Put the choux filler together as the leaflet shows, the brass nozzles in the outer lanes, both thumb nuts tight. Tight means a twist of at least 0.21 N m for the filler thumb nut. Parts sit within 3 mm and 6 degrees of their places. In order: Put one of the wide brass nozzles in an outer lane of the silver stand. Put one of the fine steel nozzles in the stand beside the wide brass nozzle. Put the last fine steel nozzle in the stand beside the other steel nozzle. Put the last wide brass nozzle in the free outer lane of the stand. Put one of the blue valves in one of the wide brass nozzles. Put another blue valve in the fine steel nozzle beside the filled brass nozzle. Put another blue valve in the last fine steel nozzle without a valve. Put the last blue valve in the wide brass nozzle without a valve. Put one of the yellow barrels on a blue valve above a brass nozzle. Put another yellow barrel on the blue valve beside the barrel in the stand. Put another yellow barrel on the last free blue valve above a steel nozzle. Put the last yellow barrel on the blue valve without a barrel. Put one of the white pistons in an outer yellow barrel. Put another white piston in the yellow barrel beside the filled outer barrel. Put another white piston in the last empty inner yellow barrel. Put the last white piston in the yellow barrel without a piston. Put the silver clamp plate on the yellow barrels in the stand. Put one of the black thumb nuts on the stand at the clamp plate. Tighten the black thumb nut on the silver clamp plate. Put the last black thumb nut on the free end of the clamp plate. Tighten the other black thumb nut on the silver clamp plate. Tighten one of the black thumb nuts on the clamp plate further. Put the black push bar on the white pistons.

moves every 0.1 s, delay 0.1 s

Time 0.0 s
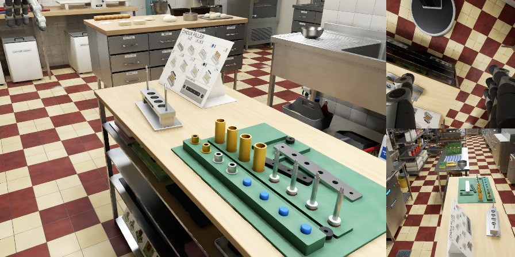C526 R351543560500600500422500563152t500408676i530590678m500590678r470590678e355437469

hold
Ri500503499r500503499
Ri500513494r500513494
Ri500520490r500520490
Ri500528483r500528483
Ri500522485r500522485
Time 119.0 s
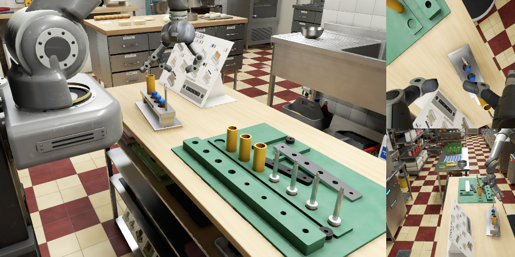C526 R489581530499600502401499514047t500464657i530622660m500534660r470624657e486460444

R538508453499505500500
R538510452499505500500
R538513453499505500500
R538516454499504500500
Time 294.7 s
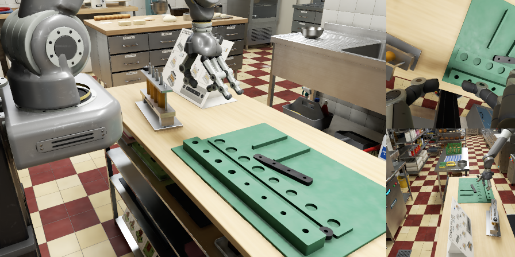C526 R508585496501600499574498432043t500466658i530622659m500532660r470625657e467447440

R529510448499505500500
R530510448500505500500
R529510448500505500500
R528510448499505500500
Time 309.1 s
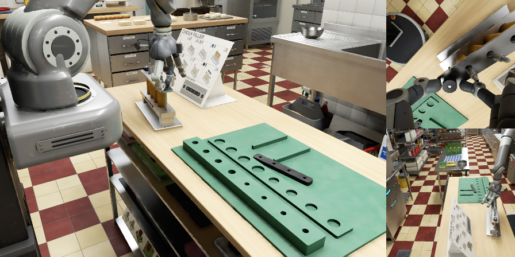C526 R475592529501600503527497596034t500471657i530621660m500527660r470619662e477459452

Rt500505501
R500500499500502501500t500501501m500495500
Rt500500499m500498498r500501499
R501500500500504500500t500505496i500496503m500490494r500498501
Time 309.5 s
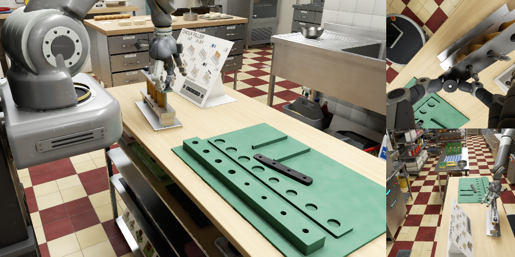C526 R475592528500600503529497596028t500473658i530625657m500524661r470624658e477459451

R501500499499523500500t500511494i500493506m500482490r500494505
R500500499500543500500t500513493i500493506m500480489r500492507
R500499499500550500500t500513494i500492506m500480490r500493505
R500499499500551500500t500512495i500492506m500481491r500494504
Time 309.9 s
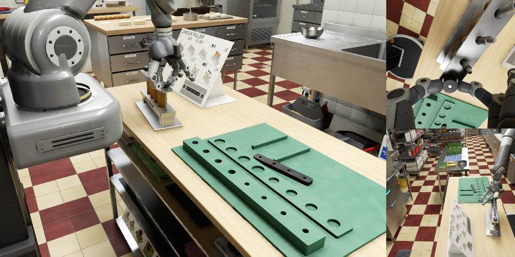C526 R475593528501600502568498574024t500475656i530618663m500521658r470615665e474458453

R500499499500552499500t500511496i500492506m500482492r500495503
R500499499500553499500i500492505m500483493r500493505
R500499499500554500500t500510496i500492505m500484493r500492505
R500499499500554500500t500509496i500492505m500485493r500494503e487499505
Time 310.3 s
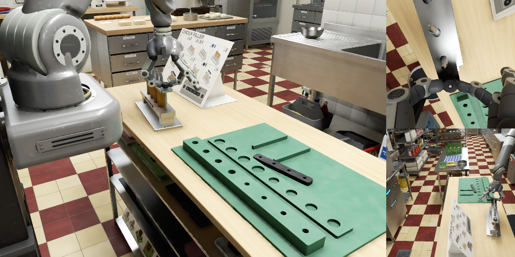C526 R475593528502600500600498500024t500475657i530608670m500522659r470608670e465456456

R500500499500543500500t500508497i500492504m500487494r500499500
R500500499500521500500t500507497m500488495r500498501
Ri500496502r500495502
Ri500495502m500489495r500495503
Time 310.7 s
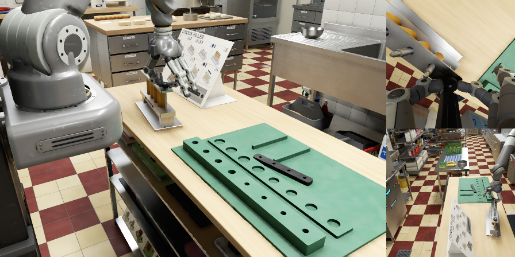C526 R475593528502600499588498452024t500475657i530599674m500522659r470603673e461456458

Rt500506497r500496502
Rt500504499i500498501m500494498r500499500
R500500499500501500500t500501500i500503499m500499500r500502499
R500500499500490500500t500499500m500501500
